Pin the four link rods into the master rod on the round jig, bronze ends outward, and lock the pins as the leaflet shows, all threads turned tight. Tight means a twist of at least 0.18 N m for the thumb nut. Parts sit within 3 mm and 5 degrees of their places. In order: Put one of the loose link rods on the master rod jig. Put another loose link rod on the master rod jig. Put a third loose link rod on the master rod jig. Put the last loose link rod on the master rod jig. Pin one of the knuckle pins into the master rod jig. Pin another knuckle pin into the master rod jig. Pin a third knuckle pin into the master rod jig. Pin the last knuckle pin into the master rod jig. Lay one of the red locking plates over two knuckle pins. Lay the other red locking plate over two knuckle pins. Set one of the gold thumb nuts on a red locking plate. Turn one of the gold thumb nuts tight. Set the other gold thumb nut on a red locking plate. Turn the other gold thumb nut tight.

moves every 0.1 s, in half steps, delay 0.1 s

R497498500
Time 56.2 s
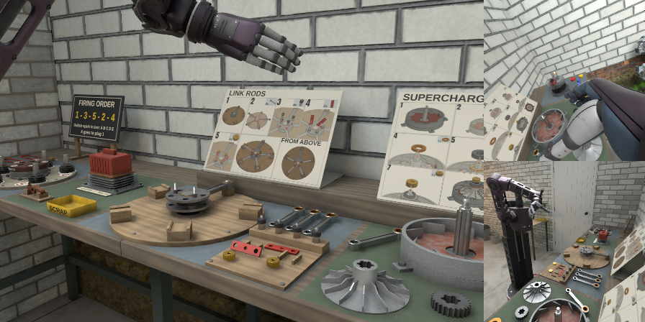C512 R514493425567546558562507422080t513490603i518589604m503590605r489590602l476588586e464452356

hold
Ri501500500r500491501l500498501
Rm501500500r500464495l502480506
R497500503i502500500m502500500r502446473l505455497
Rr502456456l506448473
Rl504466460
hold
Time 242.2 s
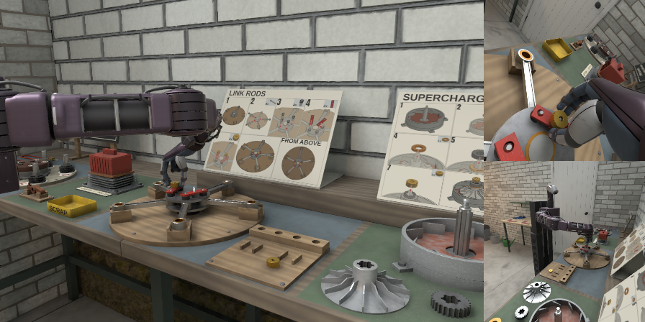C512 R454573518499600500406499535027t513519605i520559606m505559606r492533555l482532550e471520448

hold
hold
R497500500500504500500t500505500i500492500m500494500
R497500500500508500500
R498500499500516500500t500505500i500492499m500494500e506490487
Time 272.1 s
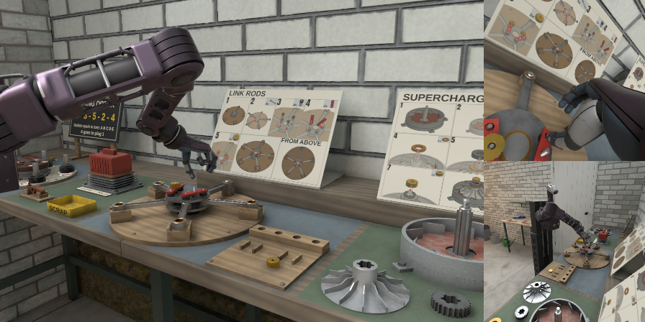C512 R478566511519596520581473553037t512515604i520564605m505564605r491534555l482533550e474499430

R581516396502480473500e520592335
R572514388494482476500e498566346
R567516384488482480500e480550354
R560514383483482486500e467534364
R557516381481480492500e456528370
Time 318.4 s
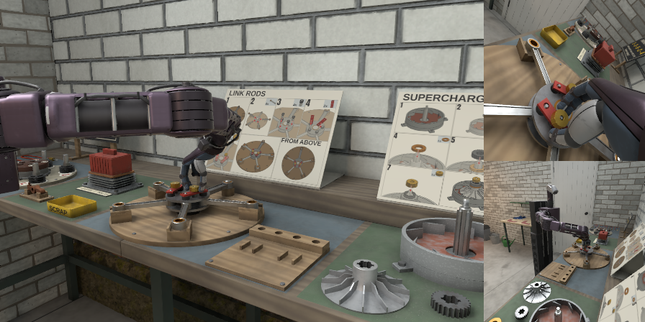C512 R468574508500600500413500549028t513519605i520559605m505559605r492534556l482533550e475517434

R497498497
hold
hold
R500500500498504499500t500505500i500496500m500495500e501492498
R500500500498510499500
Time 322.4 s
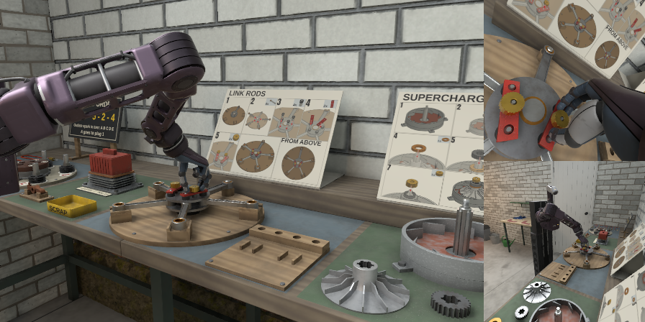C512 R468574508499600499576501565026t513520604i520558605m505559605r492535548l482535544e470496440

R500500500501396498500l500500501
R500500500503416500500r500500502l500500501
R500500500502430501500
R500500500500434500500
R500498503500434500500m500501500r499500501l501499501
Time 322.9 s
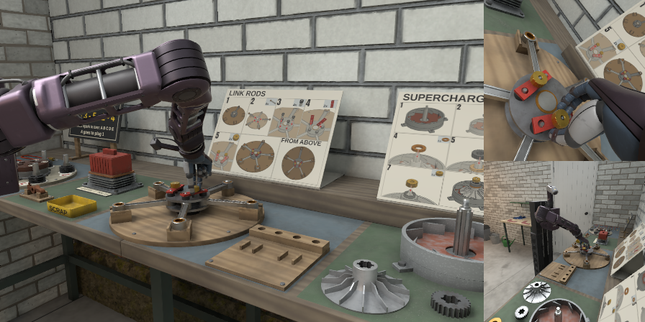C512 R468574508500600499505501600028t512519605i520559605m505559605r492534551l482534546e474499426

R500500503500434500500
R499500502500432500500r500500501
R498500499500420500500r500500502l500500501
R496500499500402500500
R494500500502384501500t500501500r500500502l500500501e495554561
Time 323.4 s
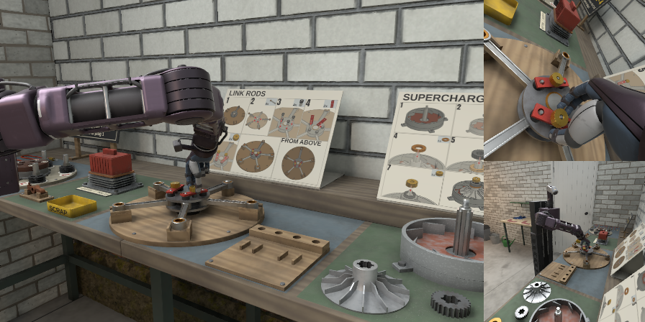C512 R469574508501600499446501584028t512518605i520559605m505560605r492533553l482533548e476513427

R494498500502376501500r500500502l500500501
R496498502502398501500l500500501
R494498500500442500500l500500501
Rr500500501l500500501
hold
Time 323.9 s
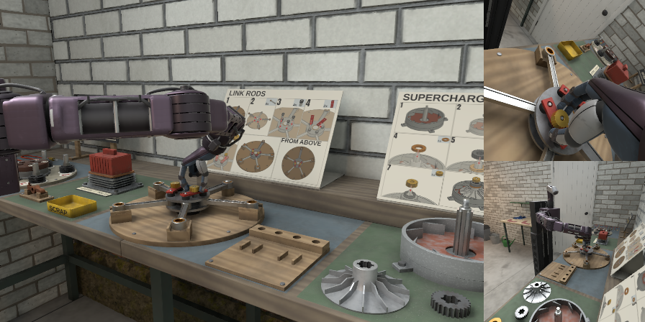C512 R468574508499600500406499534027t512519605i520559605m505560605r492533555l482533549e473519441

hold
Rt500505500i500496500m500496500
hold
Rt500505500i500496500m500495500
Rt500500499i500496500m500495500
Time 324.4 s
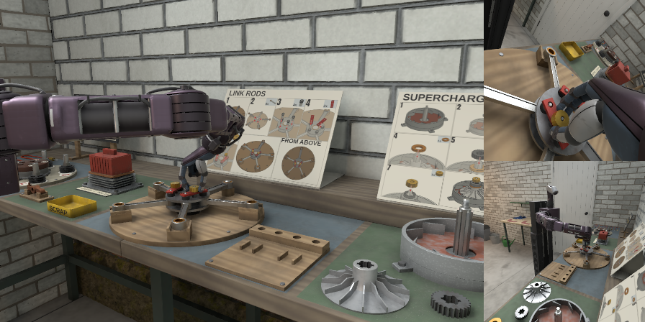C512 R468574508500600500406500534021t512522605i520556605m505556605r492533555l482533549e473519441

Rt500502499i499500500m500499500
Rt501512497i499496499m500496498r500500499
Rt502522493i498492497m500492496r500500498l501500498
Rt503527490i498488496m499489495r500500497
R497498500500504500500m499489495
R497498500500522500500i499487496m499488495r500500498l500500498
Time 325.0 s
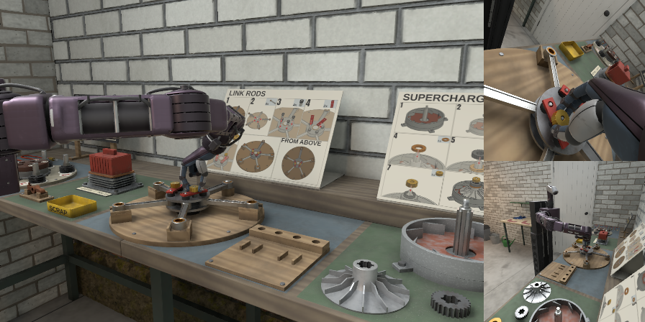C512 R468574508500600500406500534017t512525604i519555605m505555605r492533553l482533548e473519441

R497496500500544500500r500500498
R497496500501558498500r500500498l500500498
R497496500501564498500e512480449
R497496500500564500500m500490496r500500498l500501498
R497496500500562500500
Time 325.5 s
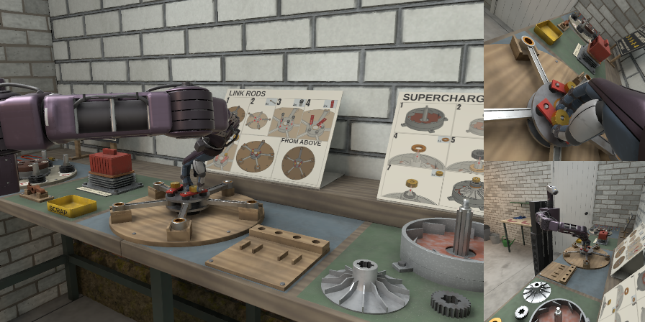C512 R468574508500600500426500567016t511525604i521555605m504554604r492533551l482533545e475517432

R499498502500562500500e503470466
R499498502500560500500t507525490r500501498l500501498
R499496502500540500500
hold
R499498502500504500500
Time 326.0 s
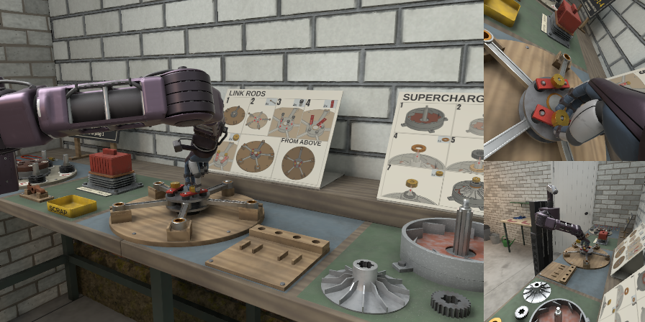C512 R468574508500600499460500592016t509525604i521554605m504554605r492534548l482535543e476510425

Rt509525490m500489495r499501500
hold
R499496502501512498500
R499496502501530498500e495468496
R499498502500546500500t510525490i497488496r500501499
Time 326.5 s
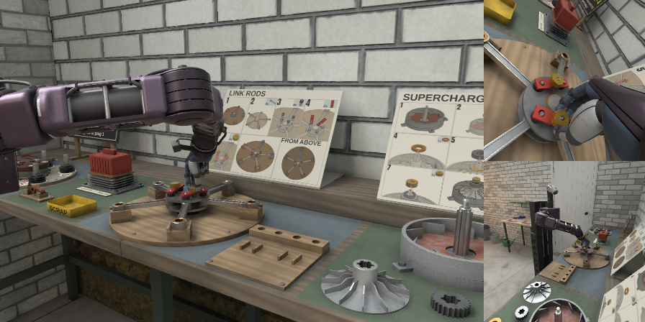C512 R468574508500600500468500595016t510525604i521554605m504554604r491535548l482535543e476508424

R499498502500552500500e493462499
R497496500500554500500e497482495
R494498500500554500500e502506491
R496498502500554500500t505526489i497486495m501491496
R496498502500554500500
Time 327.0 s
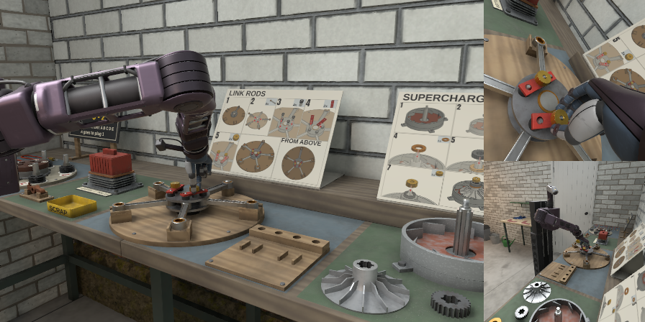C512 R468574508500600500510500600016t513525604i521555605m504553604r491536547l482535542e475504424

R496496502500544500500
R496496502500526500500
hold
hold
R499498502
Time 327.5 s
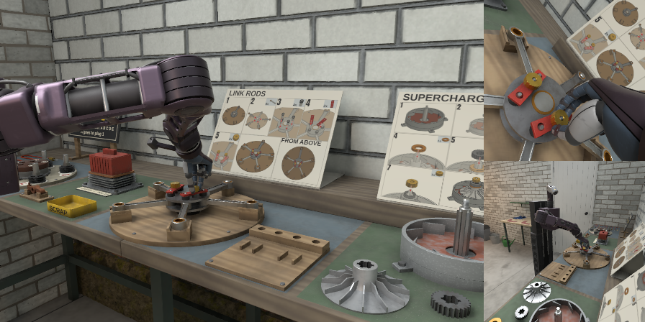C512 R468574508500600500529500596016t512525604i520554605m506554604r491536547l482535542e475505424

R499498502500504500500
R499496502500520500500
R499498502500538500500
R497498503500550500500
R497496503498554499500
R499498502498556499500
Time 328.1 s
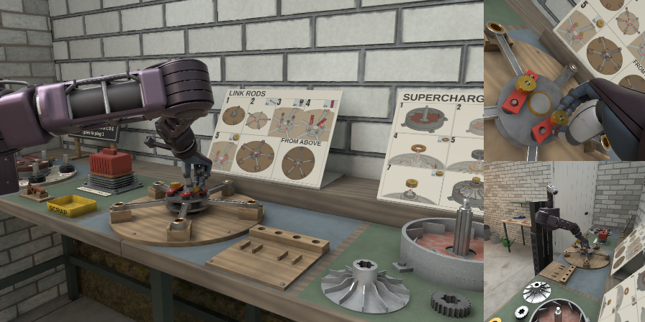C512 R468574508500600500554500584016t510525604i520554605m506554604r491536547l482535542e475507427

R499498502500556500500
R499498502500556500500t510526490i497488496m499490496e492496540
R499498502500552500500
R499496502498536499500t513526489e491486532
hold
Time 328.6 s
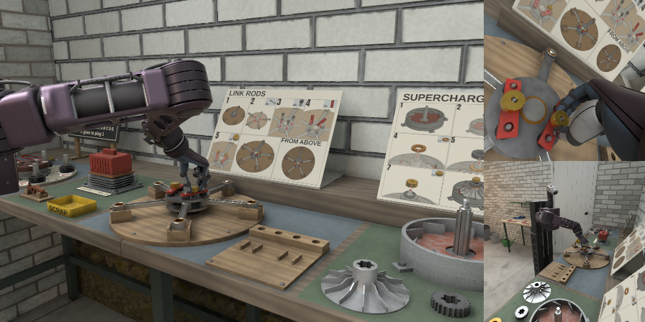C512 R468574508500600501581500558016t509525604i519554605m506554605r491536547l482535542e474507434

R500498500
hold
hold
R500498500499516502500t514527488m499489495e494486513
R500498500499528502500e486476532
R499498502498536499500e482468540
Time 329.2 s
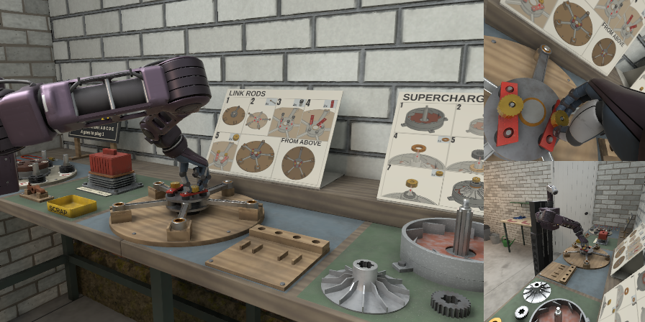C512 R468574508499600501587500549016t509525604i519554605m505554605r491536547l482535542e473504438

R499498502498536499500e482470537
R500498500498526499500t515527488
hold
hold
hold
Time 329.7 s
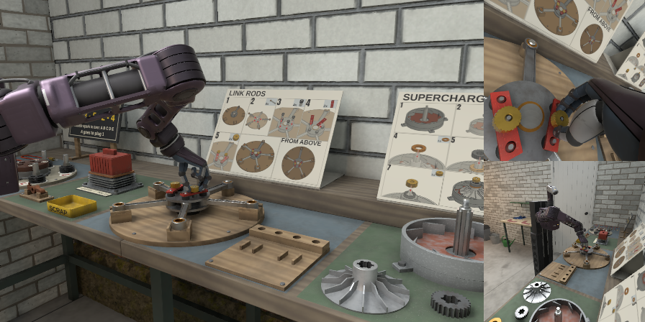C512 R468574508500600500594499535017t509524604i519554605m505554605r491536547l482535542e470500443

R500498500499518502500e489486519
R499498502499532502500t517527488i498488495e480476533
R499498502498542499500e474472543
R499498502498540499500e473476540
R500498497498530499500
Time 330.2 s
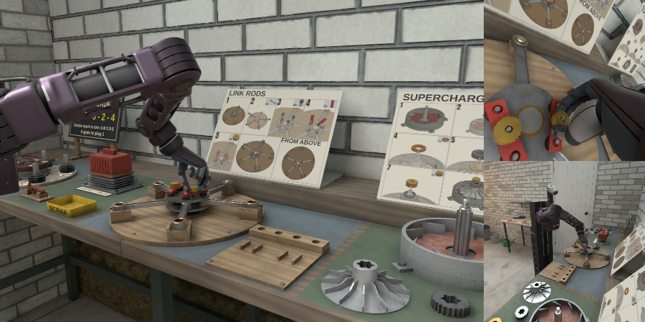C512 R468574509500600501599499514012t522528603i519552604m505555605r491536547l482535542e466496450

Rt501522491i499488496m499486494
R494496492t490508498i500492498m500489496
hold
Rt491504499i499492497m500490496
R494498498t491505498i499490497m499488495
R502496501e495492506
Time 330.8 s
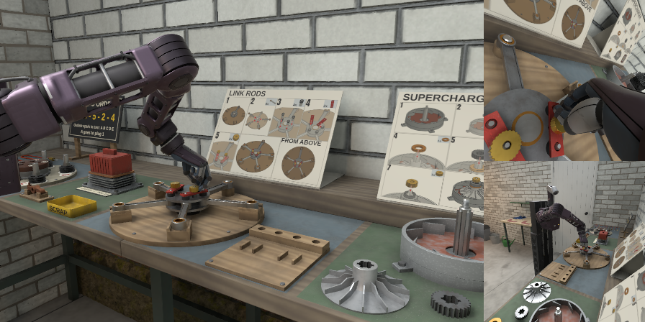C512 R469574509501600501600499508000t525547597i519549604m506551604r491536547l482535542e465495451

R506492502t491506498e492486506
R505484504t491507497i499490496m499489495e489478504
R502480504t492508496i499490496e492480501
R500474503t492509496e493480496
R497470500t492508496
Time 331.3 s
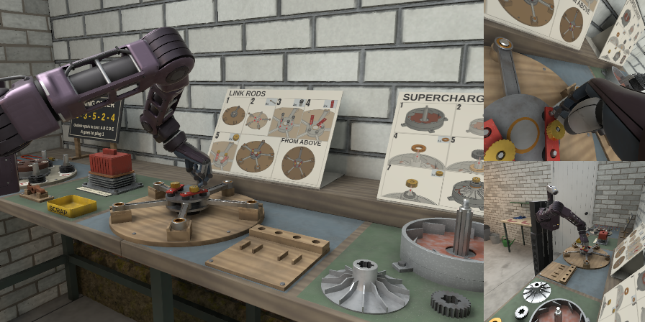C512 R471571510501600501600499508000t525546598i518547604m505540601r491536547l482535542e463491452

R498470499t492509496i499489496m499498500
R498478499t488490506i502499501m500504506r500498509l501498508
hold
Ri501498501m501503504r500499507l500498506
Ri500494500
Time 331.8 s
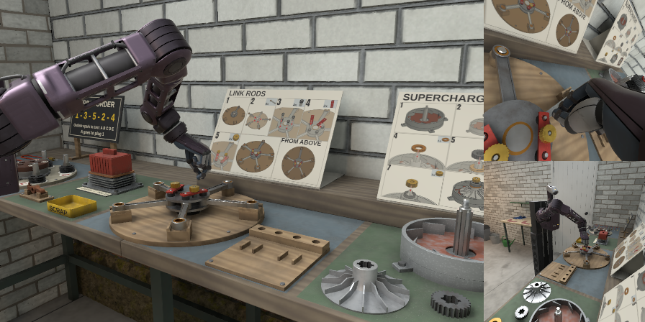C512 R471566510500600500600500508000t520541602i520549606m505541604r492534553l482533548e463489450

R498490499501498498500t498485501i499509500m500515501
R503470497504496495500t498475501i500518500m501526501
R509456492510488488500t499472500i501522500m500523500
R521456484519476477500i500518499m500518499
R535462475523462467500i500510499
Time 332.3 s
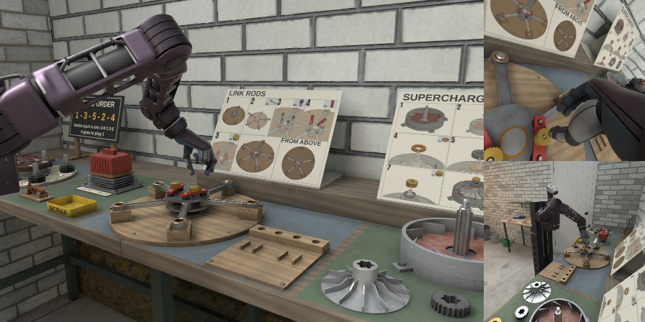C512 R473561509505600505599494513039t513512605i520565606m506565606r492534555l482533550e464485445

R550462466521450463500t500497500
R561458460511440462500e534514374
R566452451501434464500i500501500e535536348
R561450441492436467500e526552338
R542452433489442470500e512558342
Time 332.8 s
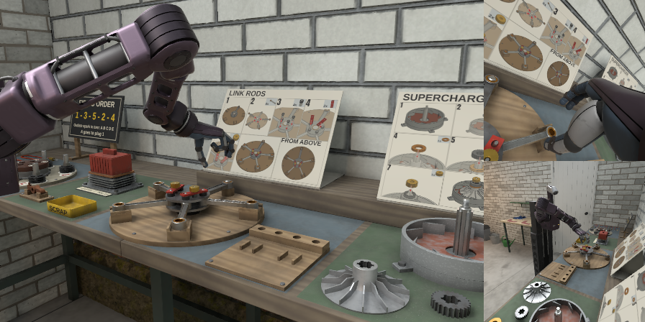C512 R487551500526594523578466552052t513507605i520572606m505572605r492534555l482533550e471490414

R519460432489452472500e496554363
R502470439493462478500e488552387
R494480455495474485500e488544419
R494490476497488492500
hold
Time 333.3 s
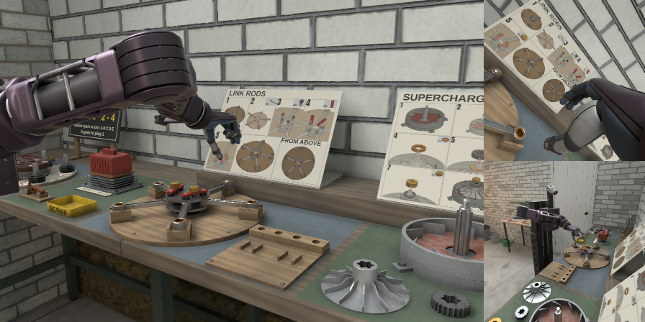C512 R491543486535590527550458576052t513507605i520572606m505572605r492534555l482533550e469500390

hold
hold
hold
hold
hold
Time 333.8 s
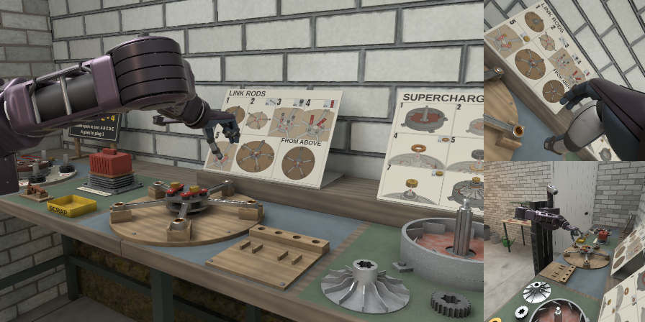C512 R491543486536590526549458576052t513507605i520572606m505572605r492534555l482533550e469500390

hold
hold
hold
hold
hold
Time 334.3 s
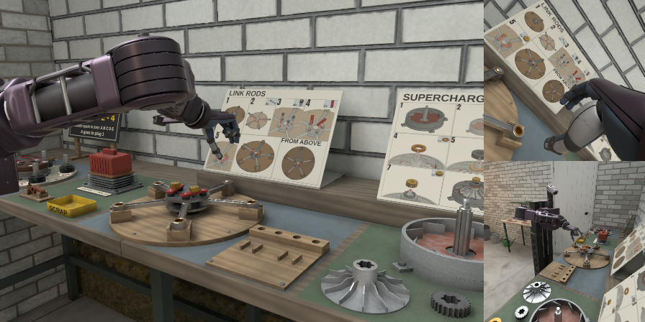C512 R491543486536590526550458576052t513507605i520572606m505572605r492534555l482533550e469500390

done
